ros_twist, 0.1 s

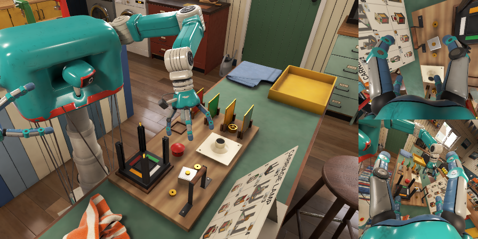R 416 -215 1274, -4 100 -7, 97 2 -26, 126, tips 0 -73 123, 72 0 123, 0 72 123, -72 0 123. L 583 149 1125, 37 -10 -92, -64 -75 -18, 118, tips 0 66 124, 65 0 124, 0 -65 124, -65 0 124. Camera 1014 -299 1628, -59 54 -60, 67 74 2

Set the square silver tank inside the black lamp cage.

right_twist: {linear: {x: 0.000, y: 0.000, z: 0.000}, angular: {x: 0.00, y: 0.00, z: 0.00}}
right_gripper: {position: 0.126}
right_thumb: {thumb_x: 0.000, thumb_y: 0.000, thumb_z: 0.000}
right_index: {index_x: 0.000, index_y: 0.000, index_z: 0.000}
right_middle: {middle_x: 0.000, middle_y: 0.000, middle_z: 0.000}
right_ring: {ring_x: 0.000, ring_y: 0.000, ring_z: 0.000}
left_twist: {linear: {x: 0.008, y: 0.004, z: -0.197}, angular: {x: 0.05, y: 0.47, z: 0.02}}
left_gripper: {position: 0.102}
left_thumb: {thumb_x: 0.000, thumb_y: -0.038, thumb_z: -0.006}
left_index: {index_x: -0.055, index_y: 0.000, index_z: -0.003}
left_middle: {middle_x: 0.000, middle_y: 0.055, middle_z: -0.004}
left_ring: {ring_x: 0.055, ring_y: 0.000, ring_z: -0.004}
